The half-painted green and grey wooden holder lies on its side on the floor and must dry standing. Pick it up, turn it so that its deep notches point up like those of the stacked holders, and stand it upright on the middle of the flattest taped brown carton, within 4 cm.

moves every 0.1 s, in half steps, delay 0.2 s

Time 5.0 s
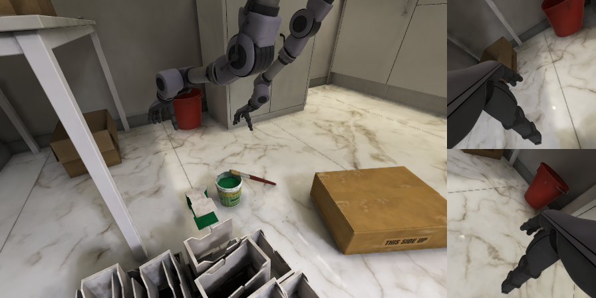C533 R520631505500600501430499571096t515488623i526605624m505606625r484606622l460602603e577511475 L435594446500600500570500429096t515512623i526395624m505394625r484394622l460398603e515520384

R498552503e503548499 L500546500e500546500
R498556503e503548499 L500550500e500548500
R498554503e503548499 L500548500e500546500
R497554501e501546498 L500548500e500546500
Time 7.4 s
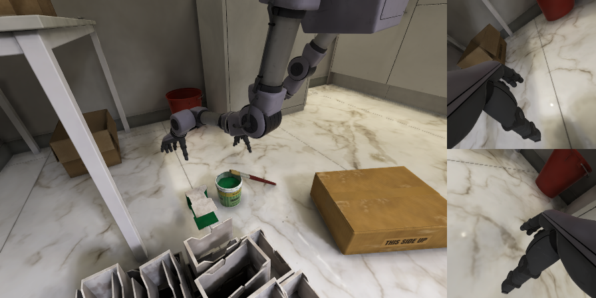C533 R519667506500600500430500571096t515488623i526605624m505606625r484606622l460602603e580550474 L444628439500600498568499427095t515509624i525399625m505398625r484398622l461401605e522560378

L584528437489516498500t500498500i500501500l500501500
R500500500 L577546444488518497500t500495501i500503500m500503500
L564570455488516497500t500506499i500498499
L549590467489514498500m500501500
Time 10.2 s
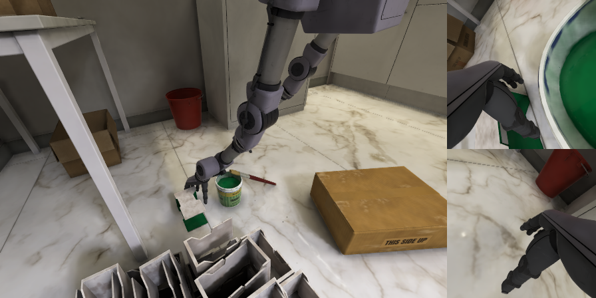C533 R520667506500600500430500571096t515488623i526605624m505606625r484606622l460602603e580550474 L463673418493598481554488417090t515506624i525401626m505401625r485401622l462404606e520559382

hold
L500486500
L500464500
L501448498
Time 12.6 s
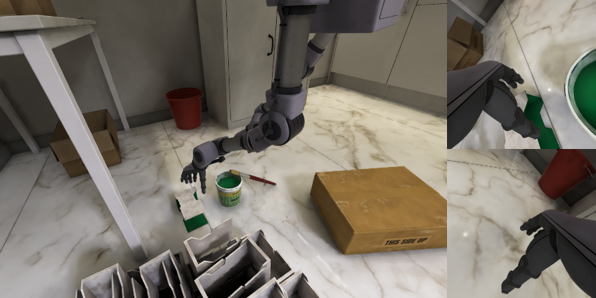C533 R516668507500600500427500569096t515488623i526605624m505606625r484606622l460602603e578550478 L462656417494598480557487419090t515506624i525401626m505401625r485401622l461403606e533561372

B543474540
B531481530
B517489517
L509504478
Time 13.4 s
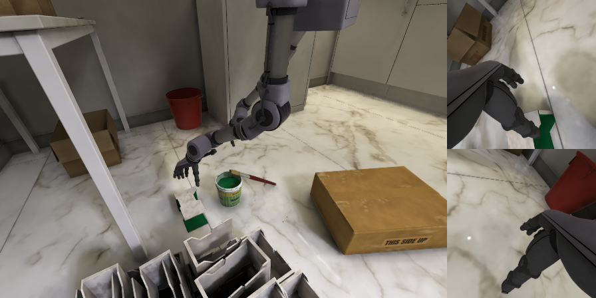C533 R495667522500600500419500558096t515488623i526605624m505606625r484606622l460602603e559550502 L454656426496598480568488427090t515506624i525401626m505401625r485401622l461403606e532561390

hold
hold
hold
hold
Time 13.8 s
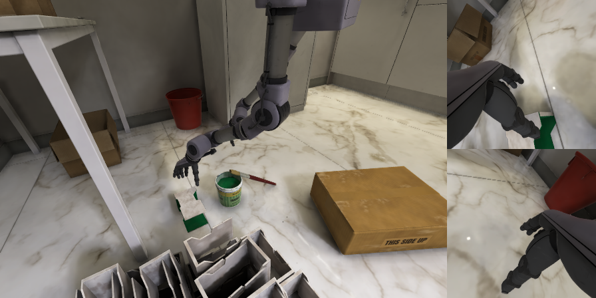C533 R494667524500600500419500558096t515488623i526605624m505606625r484606622l460602603e559550502 L453656427496598481568489427090t515506624i525401626m505401625r485401622l461403606e532561390

hold
L506498490500504500500
L517498477499510502500
L526498462498516503500
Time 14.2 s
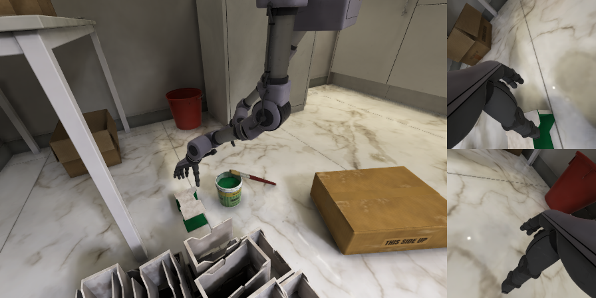C533 R494667523500600500419500558096t515488623i526605624m505606625r484606622l460602603e559550502 L453656427496598480568488427090t515506624i525401626m505401625r485400622l461403606e532561390

L528500459498518503500
L520516465499516502500
L504538482499512502500
L489554491
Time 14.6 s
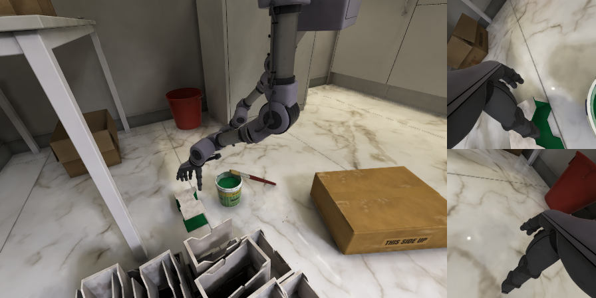C533 R494667523500600500419500558096t515488623i526605624m505606625r484606622l460602603e559550502 L458655419492598480560489420090t515506624i525401626m505401625r485401622l461403606e536561384

L483558497500502500500
L486554496
L490546494
L491536492
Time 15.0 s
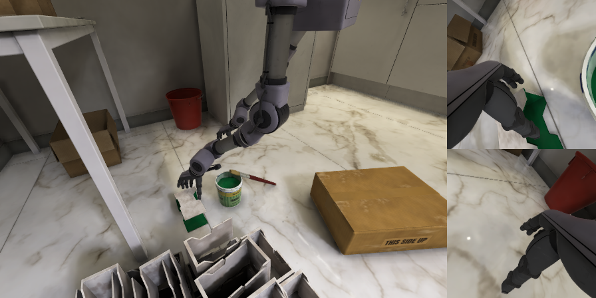C533 R494667523500600500419500558096t515488623i526605624m505606625r484606622l460602603e559550502 L456666417490598480556489418090t515506624i525401626m505401625r485401622l461403606e529561386

L492522495
L495510497
hold
L500502500
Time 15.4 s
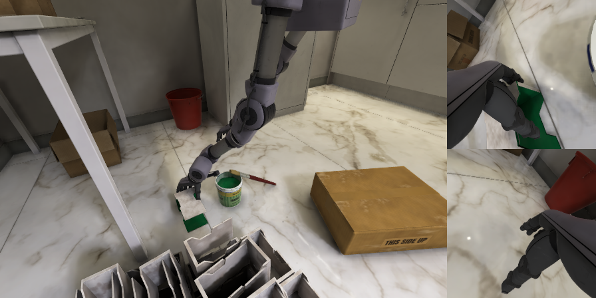C533 R494667523500600500419500558096t515488623i526605624m505606625r484606622l460602603e559550502 L454673416490598480556489418090t515506624i525401626m505401625r485401622l461403606e521561391

hold
L500500500
hold
hold
hold
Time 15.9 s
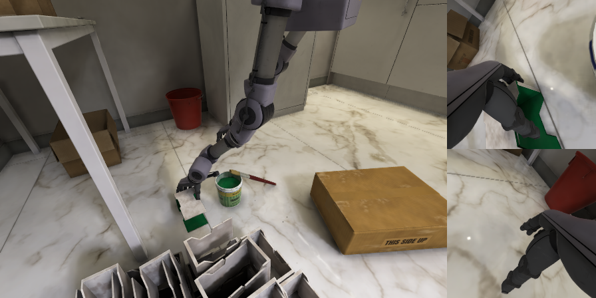C533 R494667523500600500419500558096t515488623i526605624m505606625r484606622l460602603e559550502 L454673416491598480556489418090t515506624i525401626m505401625r485401622l461403606e520561391

L501498498
hold
hold
hold
hold
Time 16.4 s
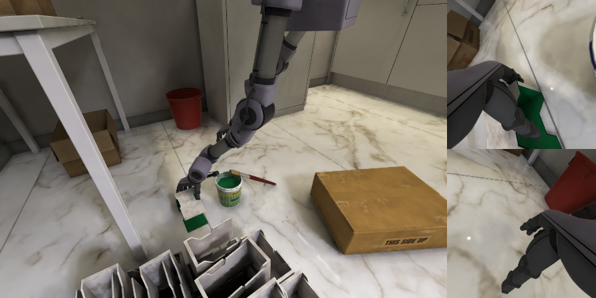C533 R494667523500600500419500558096t515488623i526605624m505606625r484606622l460602603e559550502 L454673416491598480556489418090t515506624i525401626m505401625r485401622l461403606e520561391

Lt500487500i499507501m500513500r501508500
Lt499476501i499510501
Lt497472502i499509501m500512500r501507500
Lt499470498i499507500
Lt503468493i499506500
Lt505469491
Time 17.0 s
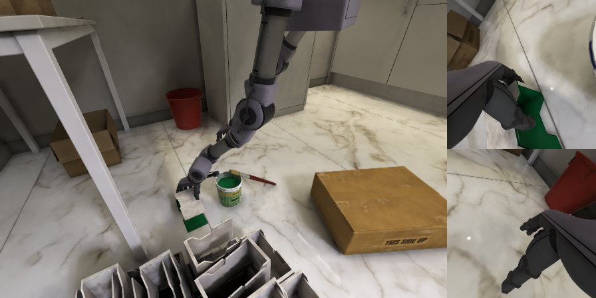C533 R494667523500600500419500558096t515488623i526605624m505606625r484606622l460602603e559550502 L454673416491598480556489418059t514486626i524410627m505413625r485408622l461403606e520561391

Lt506471487i500505499
Lt506474483
Lt506476481
Lt505479479i500505499m500501499
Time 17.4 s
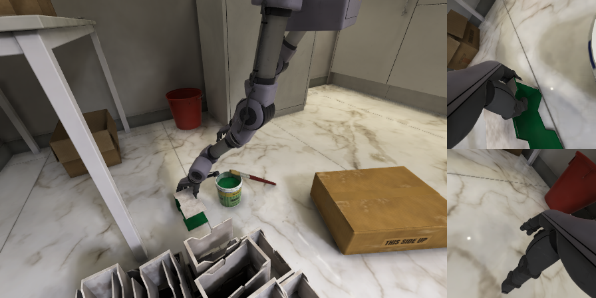C533 R494667523500600500419500558096t515488623i526605624m505606625r484606622l460602603e559550502 L454673416491598480556489418020t518450618i524416626m505414626r485409622l461403606e520561391

Lt505481477i499508499l500502501
Lt505482476i499512499m500503499l500501500
L500496500i499513499m500505499
L500478500i499510500m500506500
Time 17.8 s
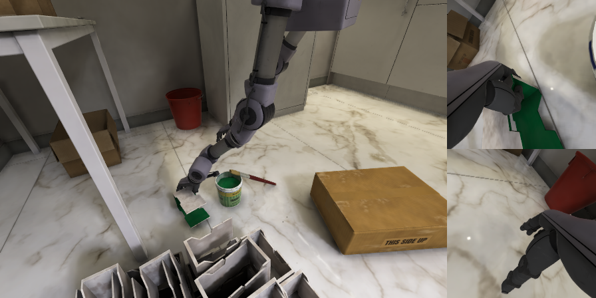C533 R494667523500600500419500558096t515488623i526605624m505606625r484606622l460602603e559550502 L454673416490598480556489418004t522433605i524414625m505413625r485409622l461403606e520561391

L501454498
L504426490502500497500
L507408481504500493500
L514398471514498485500
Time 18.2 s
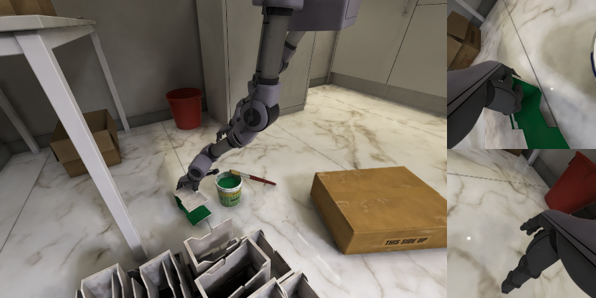C533 R494667523500600500419500558096t515488623i526605624m505606625r484606622l460602603e559550502 L454669416491598480556489418003t522432604i524413625m505413625r485409622l462405607e525561387

L520398465522496476500
L525410464526496469500
L531424465526496469500
L541436469529496469500
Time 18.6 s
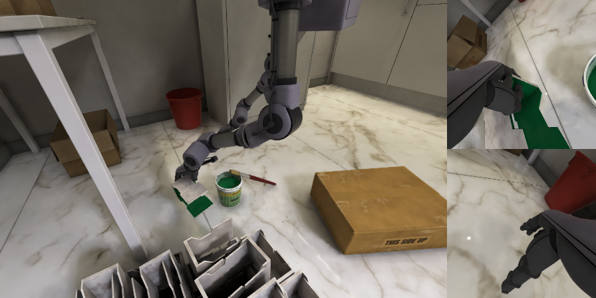C533 R495667523500600500419500558096t515488623i526605624m505606625r484606622l460602603e559550502 L458649411501599488556490418003t523432604i524413625m505413625r485409622l462405607e534558369

L550446470529496469500
L555454473527496468500
L559458473527496468500
L561464477529496469500
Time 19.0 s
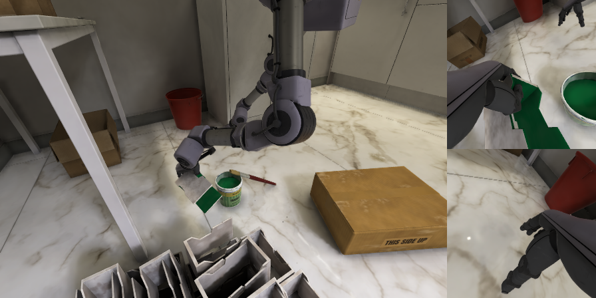C533 R494667523500600500419500558096t515488623i526605624m505606625r484606622l460602603e559550502 L467635405522597507556493418003t523432604i524413625m505413625r485409622l462405607e532550348

L566468478529496469500
L573472482527496468500
L582474485527494468500
L587478489527494468500
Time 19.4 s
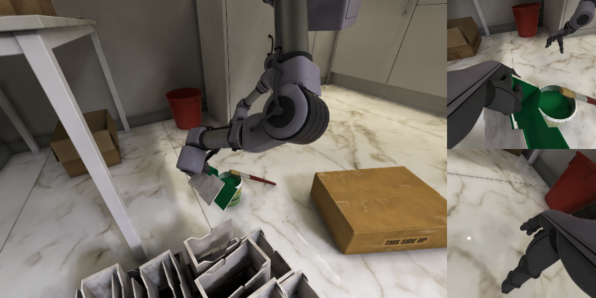C533 R494667523500600500419500558096t515488623i526605624m505606625r484606622l460602603e559550502 L481627401542587525557497418003t523432604i524413625m505413625r485409622l462405607e529538333

L594480493527494468500
L601484497527496468500
L606488500526496469500
L610490505525494471500
